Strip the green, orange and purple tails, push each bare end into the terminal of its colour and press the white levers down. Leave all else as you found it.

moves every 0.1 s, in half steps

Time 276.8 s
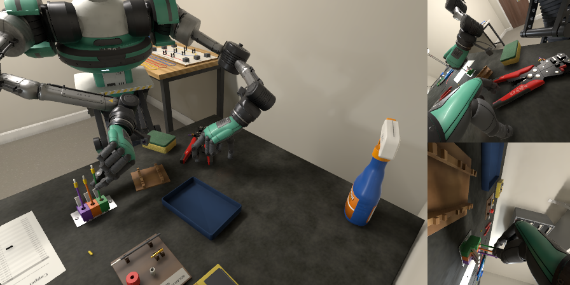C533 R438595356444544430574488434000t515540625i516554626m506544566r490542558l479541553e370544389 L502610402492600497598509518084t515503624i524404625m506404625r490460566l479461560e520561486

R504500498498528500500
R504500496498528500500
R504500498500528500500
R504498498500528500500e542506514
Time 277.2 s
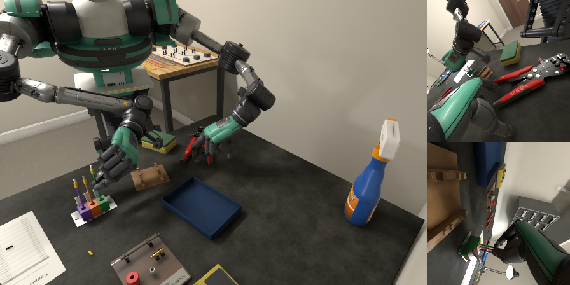C533 R438595355432543441561488422000t515540625i516554626m506544566r490542558l479541553e378547392 L502610402492600497598509518084t515503625i524404625m506404625r490460566l479461560e520561486

R504500498500524500500
R502500498500514500500
R500504500
hold
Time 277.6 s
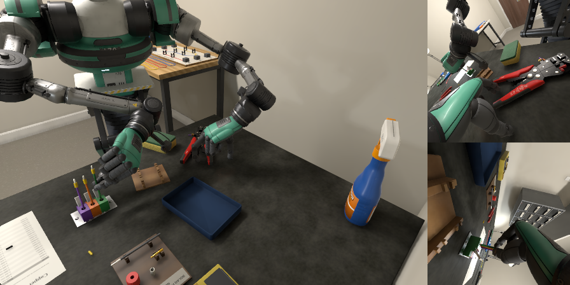C533 R438595356425544451549488414000t515540625i516554626m506544566r490542558l479541553e383548394 L502610402492600497598509518084t515502625i524404625m506404625r490460566l479461560e520561486

hold
Lt499501499
hold
hold
hold
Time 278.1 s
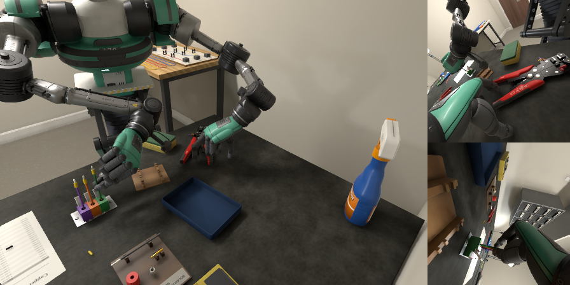C533 R439595356425543450550488414000t515540625i516554626m506544566r490542558l479541553e383548394 L502610402492600497598509518084t515503624i524404625m506404625r490460566l479461560e520561486

R498500500500492500500
R498502502500482500500
R496502504500470500500
R496504504500464500500
